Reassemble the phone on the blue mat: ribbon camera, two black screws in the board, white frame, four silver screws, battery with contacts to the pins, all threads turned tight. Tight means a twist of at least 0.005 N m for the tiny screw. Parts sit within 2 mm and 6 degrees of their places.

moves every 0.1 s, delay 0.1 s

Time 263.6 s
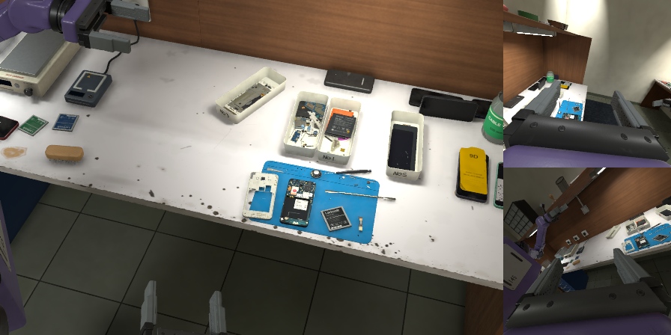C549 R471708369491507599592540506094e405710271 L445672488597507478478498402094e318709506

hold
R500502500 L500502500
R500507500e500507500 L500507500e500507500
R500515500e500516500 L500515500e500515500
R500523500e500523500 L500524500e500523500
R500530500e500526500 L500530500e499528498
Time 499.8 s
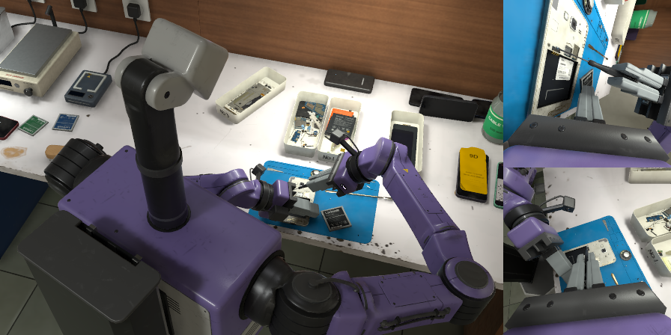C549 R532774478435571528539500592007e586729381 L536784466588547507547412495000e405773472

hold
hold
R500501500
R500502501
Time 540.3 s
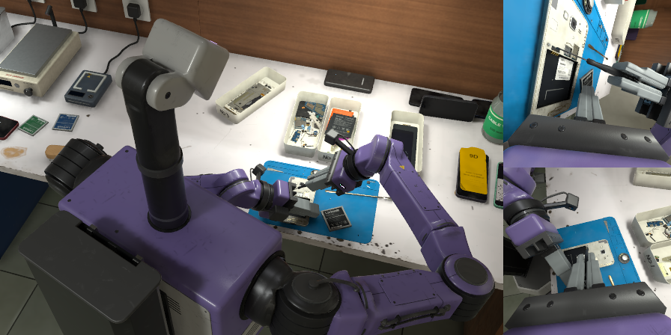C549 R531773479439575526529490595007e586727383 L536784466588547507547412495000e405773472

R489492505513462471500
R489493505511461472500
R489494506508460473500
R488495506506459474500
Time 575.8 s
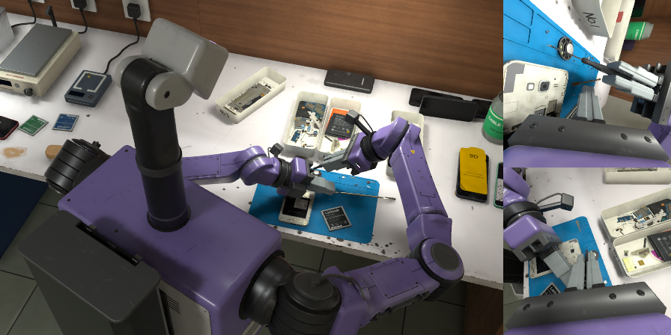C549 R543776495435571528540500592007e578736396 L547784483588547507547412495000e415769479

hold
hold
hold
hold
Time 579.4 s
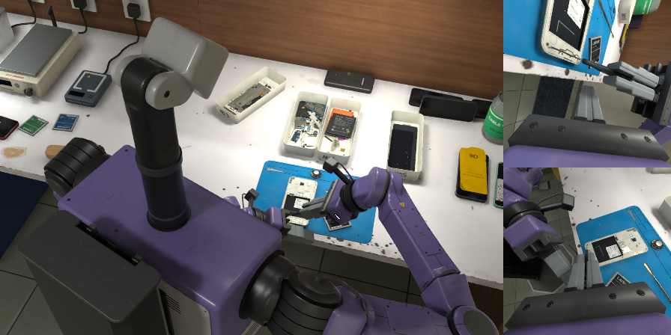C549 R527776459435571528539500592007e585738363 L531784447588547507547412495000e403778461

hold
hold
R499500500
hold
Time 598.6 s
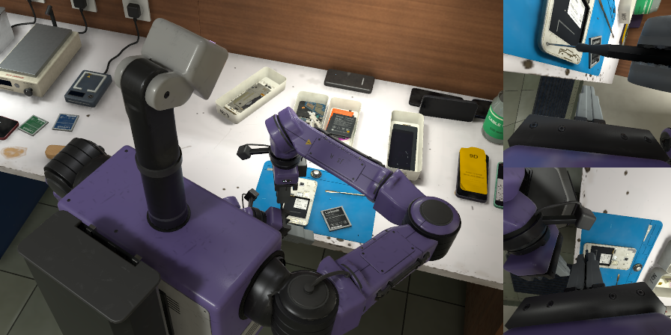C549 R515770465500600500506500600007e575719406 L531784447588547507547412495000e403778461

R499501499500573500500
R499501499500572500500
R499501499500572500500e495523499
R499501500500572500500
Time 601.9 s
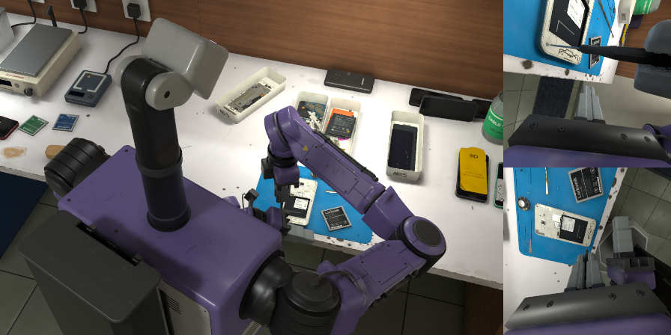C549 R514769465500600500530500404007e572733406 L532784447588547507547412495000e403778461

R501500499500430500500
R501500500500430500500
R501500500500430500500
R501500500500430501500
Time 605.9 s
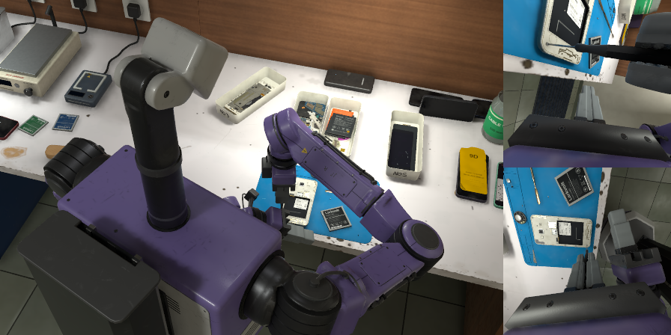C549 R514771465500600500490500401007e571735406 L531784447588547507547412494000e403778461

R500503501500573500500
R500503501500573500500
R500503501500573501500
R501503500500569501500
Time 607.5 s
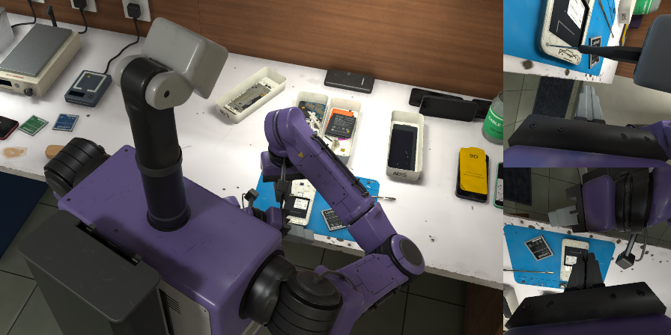C549 R515770465500600500401500486007e565746406 L531784447588547507547412495000e403778461

R499499500500435500500
R499500499500431500500
R499499499500431500500
R500500499500430500500
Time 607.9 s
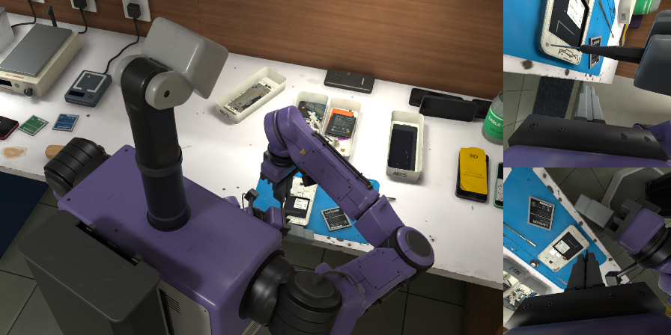C549 R514769465500600500438500421007e568741406 L531784447588547507547412495000e403778461

R500500499500430501500
R500500499500430501500e509482499
R500499499500430501500
R500499499500430500500
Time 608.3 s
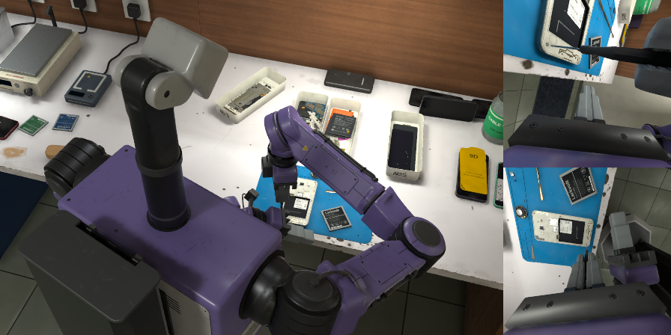C549 R514769465500600500518500402007e571733406 L531784447588547507547412495000e403778461

R501500500500430500500
R501500499500430500500e506482499
R501500500500430501500
R500500499500430501500
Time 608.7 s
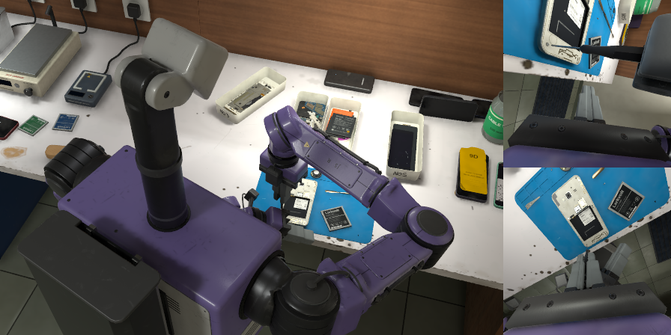C549 R515769464500600500586499449007e574726407 L531784447588547507547412495000e403778461

R501500500500430500500
R501499500501430500500
R501499500501430500500
R501499500500430501500e502484499
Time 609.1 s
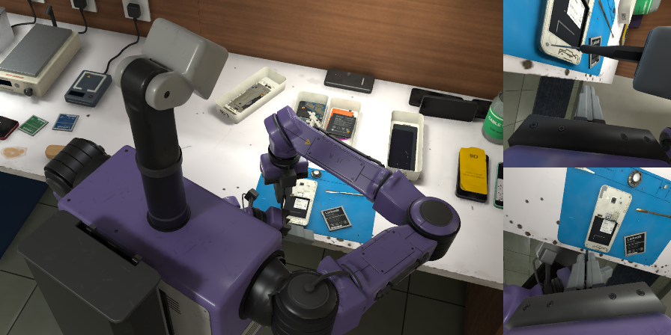C549 R515769464500600500595500531007e575719407 L531784447588547507547412495000e403778461

R500500500499430500500
R500500501499430500500
R500500501500430500500
R500500501500430501500
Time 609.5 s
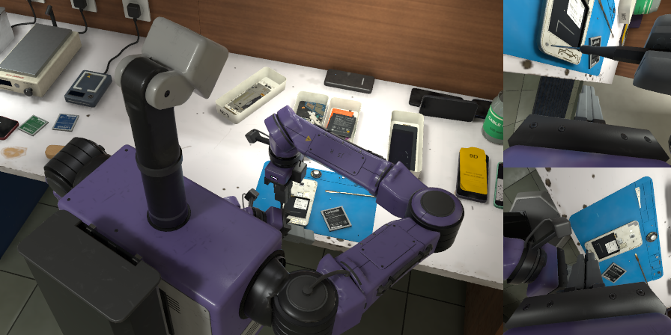C549 R515769465500600500539500592007e575713407 L532784447588547507547412495000e403778461

R500500501500430501500e499485500
R500500501500430500500
R500500501500430500500
R500501500500434500500e498489501
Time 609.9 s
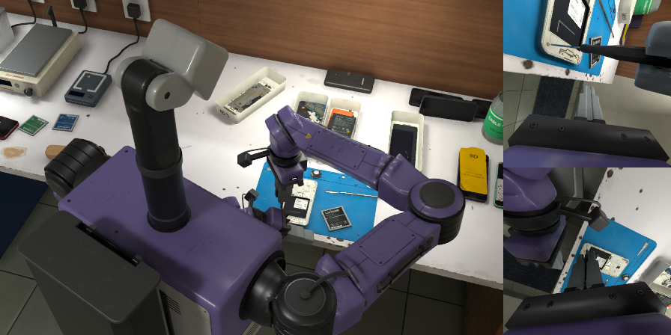C549 R515770465500600500456500590007e575707407 L531785447588547507547412495000e403778461

R500502500500454500500
R500503500500480500500
R500503500500518500500
R500503499500547500500
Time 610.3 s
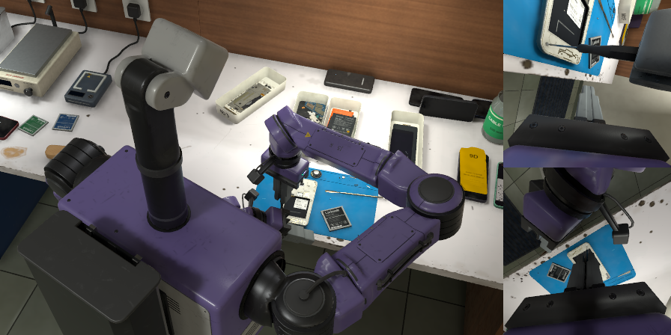C549 R515770465500600500419500559007e575704407 L532784447588547507547412495000e403778461

R500502499500566500500
R500501499500571500500e502517499
R500501499500573500500
R500501499500573500500
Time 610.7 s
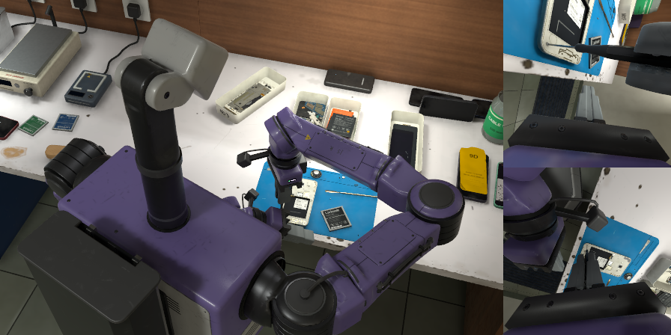C549 R515771465500600500482500598007e575707407 L531784447588547507547412495000e403778461

R500501499500573500500e501521498
R500501499500573500500
R499501499500573500500
R499501499500573500500
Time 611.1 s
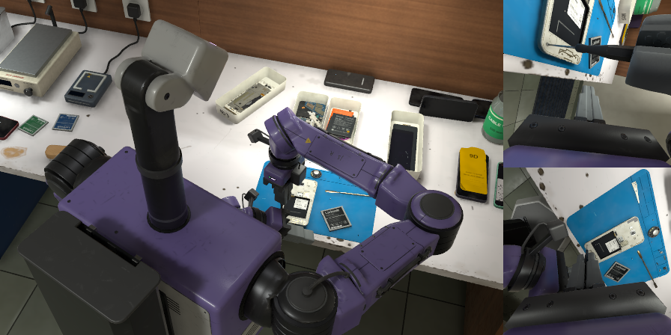C549 R515771465500600500565500576007e576714407 L531784447588547507547412495000e404779461

R499501499500573500500
R499501500500573500500e497523499
R499501500500573500500
R499501500500573500500
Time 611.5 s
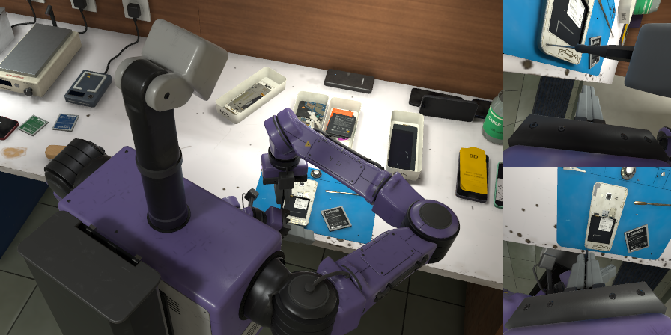C549 R515771464500600500600500498007e575721406 L531784447588547507547412495000e404779461

R499502500500573500500
R499502500500573500500
R499503501500573500500
R499504501500573500500e492526499
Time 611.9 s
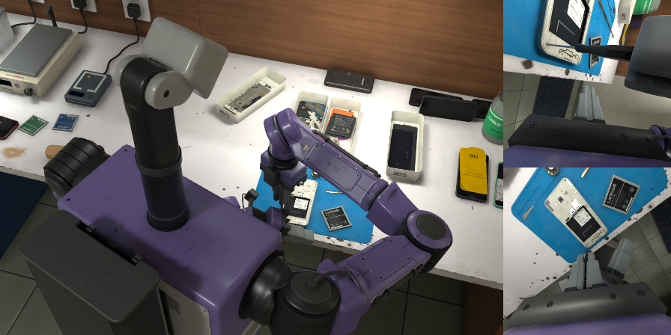C549 R514771464501600500562500421007e573728406 L531784447588547507547412495000e403778461

R500504501500573501500e490528499
R500505501500573501500
R500505501500573501500
R500505501500573501500
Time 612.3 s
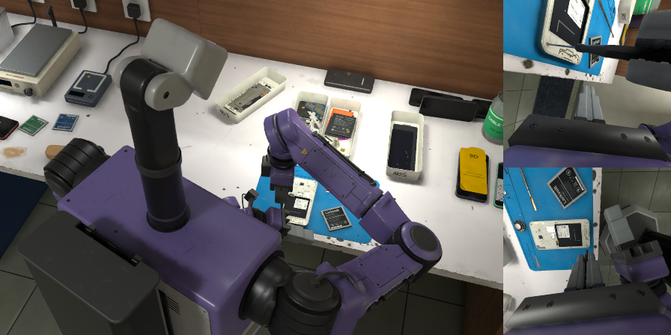C549 R514771465500600500478500402007e571737406 L531784447588547507547412494000e403778461

R500505501500573501500
R501505501500573501500
R501505501499573501500
R501505501499569501500
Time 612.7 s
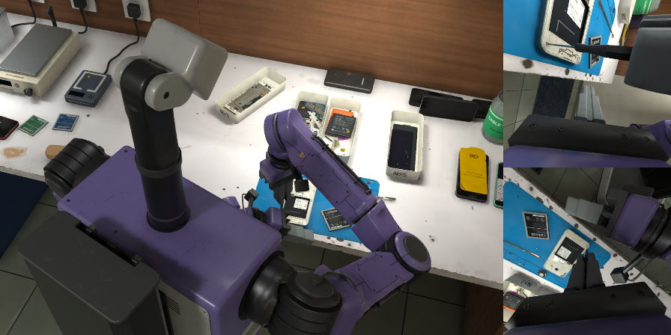C549 R515771465500600500410500455007e567744406 L531784447588547507547412494000e403778461

R500505500500548500500
R500505500500525500500
hold
hold
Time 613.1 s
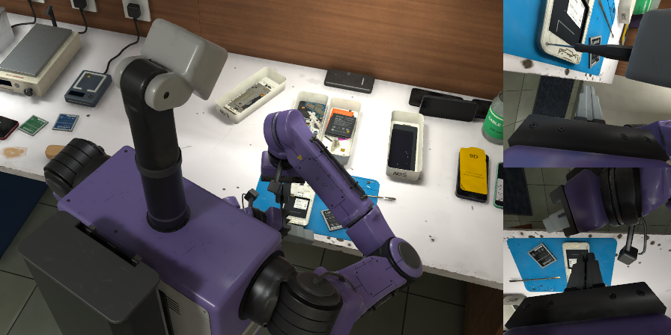C549 R515771465500600500400500508007e564748405 L531784447588547507547412494000e403778461

hold
R500501500
R500497500500498500500
R500496500500493500500
R500495500500485500500
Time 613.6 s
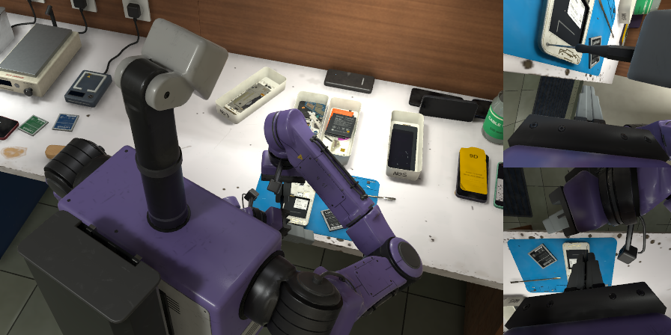C549 R515770465500600500400500508007e564748405 L531785447588547507547412495000e403778461

R499497500500466500500
R499498500500447500500
R499499500500434500500
R499500499500430500500
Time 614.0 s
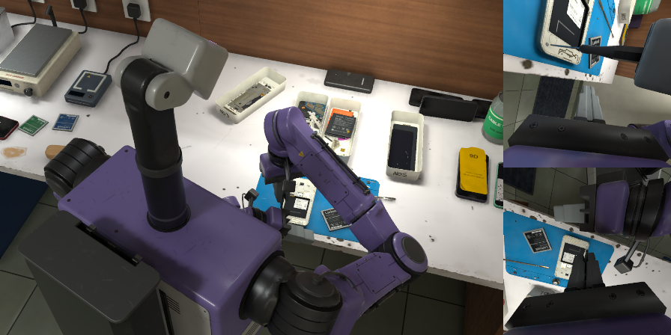C549 R514769465500600500407500464007e566745406 L531784447588547507547412495000e403778461

R500500499500429500500
R500500499500429500500 L500500500
R500499500500429500500
R500500499500429500500e508481500
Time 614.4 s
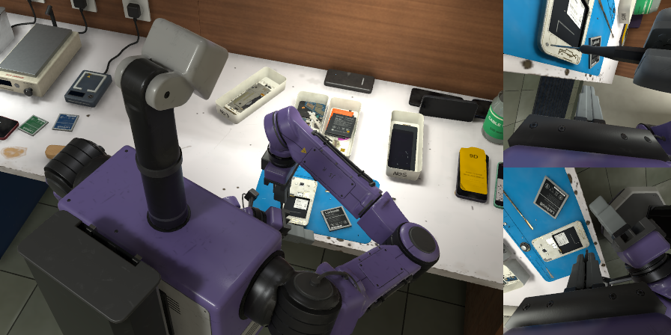C549 R514769465500600500467500406007e570738406 L531784447588547507547412495000e403778461

R500499499500429500500
R500500499500428500500
R501500499500429500500
R501500499500429500500
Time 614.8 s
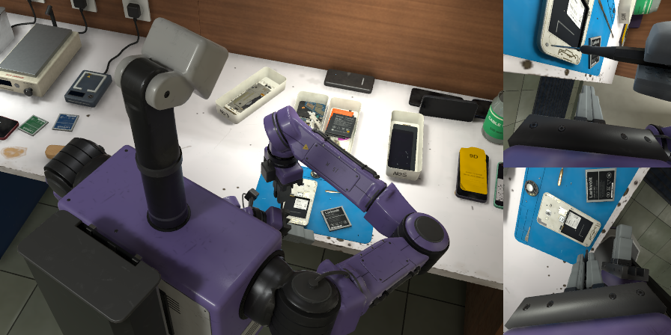C549 R514769464501600500550500414007e573730406 L532784447588547507547412495000e403778461

R501500499500429500500e505480500
R501500500500428500500
R501500500499429500500
R501499500500429501500
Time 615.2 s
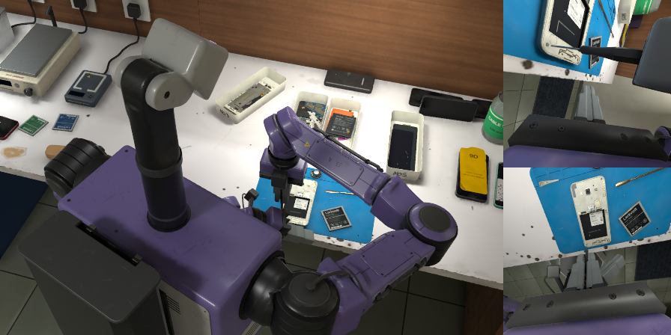C549 R515770464501600500599500483007e575723406 L531784447588547507547412495000e403778461

R500499500500429501500e502481500
R500499500500428501500
R500500500500429500500
R501500501500429500500e500484501
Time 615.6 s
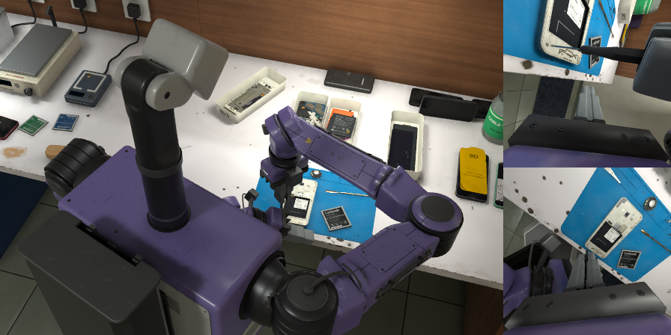C549 R515769464500600500577500564007e576716406 L532784447588547507547412495000e403778461

R501500501500429500500
R500500501500428500500
R500500501500428500500
R499500501500429500500e498485501
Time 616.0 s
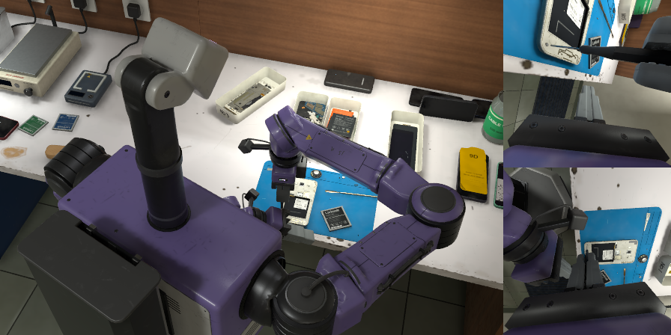C549 R515769465500600500501500600007e576710407 L532784447588547507547412495000e403778461

R500500501500429500500
R500501500500433500500
R500502500500452500500
R499503500500480500500
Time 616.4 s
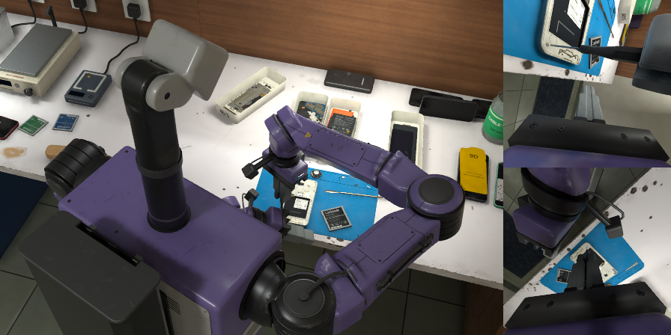C549 R515770465500600500426500568007e575704407 L531784447588547507547412495000e404779461

R500503500500517500500
R501502500500547500500e502514500
R501502499500566500500
R500502499500572500500
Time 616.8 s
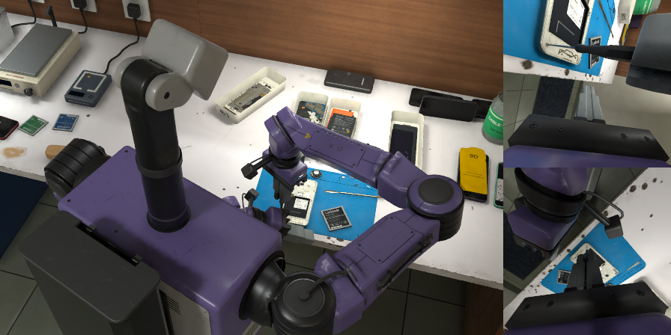C549 R515771465500600500443500582007e575705407 L531784447588547507547412495000e404778461

R500501499500572500500
R500501499500572500500e502518499
R500501499500573500500
R499501499500573500500
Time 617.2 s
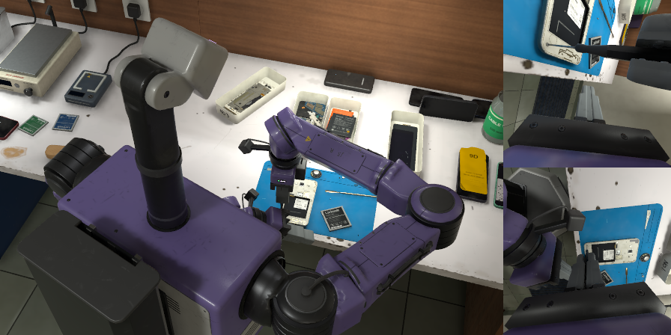C549 R515771465500600500527500596007e575710407 L531785447588547507547412495000e403778461

R499501499500573500500
R499501499500573500500e499522499
R499501499500573500500
R499501500500573500500
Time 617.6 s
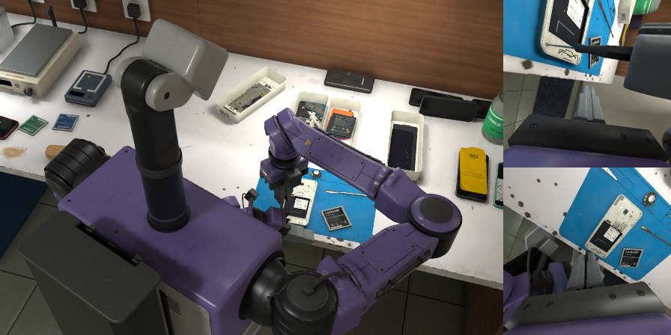C549 R515771464500600500592500540007e575717406 L531784447588547507547412495000e404779461

R499501500500573500500
R499501500500573500500
R499502500500573500500e495525499
R499502500500573500500
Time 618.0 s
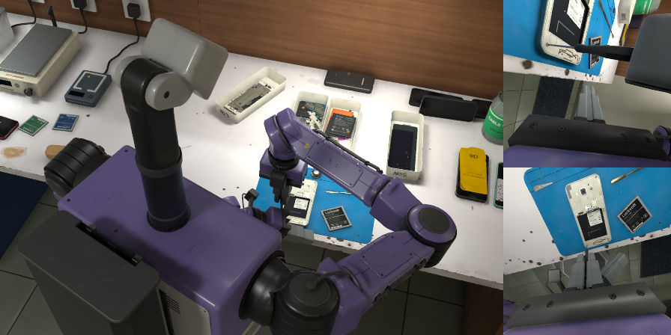C549 R515771464500600500589500454007e574724406 L531784447588547507547412495000e403778461

R499503501500573500500
R499504501500573501500
R500504501500573501500
R500505501500573501500
